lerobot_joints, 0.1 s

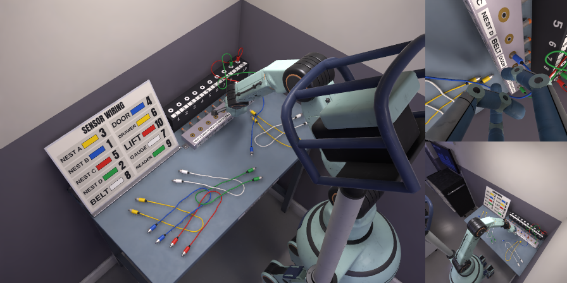R joints 3 28 108 -58 26 101, 548 -122 98, 34 -40 -85, 51 -69 52, 26, tips 0 29 103, 15 8 147, -15 9 147. Torso joints 287. Base. Camera -89 673 1240, 41 -43 -80, -72 -70 0
{"j1.pos": 2.7, "j2.pos": 28.3, "j3.pos": 107.6, "j4.pos": -58.4, "j5.pos": 26.3, "j6.pos": 101.4, "grip.pos": 19, "thumb_x.pos": 0.0, "thumb_y.pos": 28.9, "thumb_z.pos": 102.8, "index_x.pos": 15.4, "index_y.pos": 8.4, "index_z.pos": 146.6, "middle_x.pos": -15.0, "middle_y.pos": 8.5, "middle_z.pos": 146.8, "t1.pos": 286.8, "forward.pos": 0.0, "left.pos": 0.0, "turn_left.pos": 0.0}

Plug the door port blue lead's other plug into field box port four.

{"j1.pos": 6.9, "j2.pos": 27.7, "j3.pos": 103.5, "j4.pos": -23.8, "j5.pos": 30.0, "j6.pos": 64.6, "grip.pos": 18, "thumb_x.pos": 0.0, "thumb_y.pos": 28.8, "thumb_z.pos": 102.8, "index_x.pos": 16.0, "index_y.pos": 8.1, "index_z.pos": 146.2, "middle_x.pos": -15.4, "middle_y.pos": 8.1, "middle_z.pos": 146.5, "t1.pos": 286.8, "forward.pos": 0.0, "left.pos": 0.0, "turn_left.pos": 0.0}
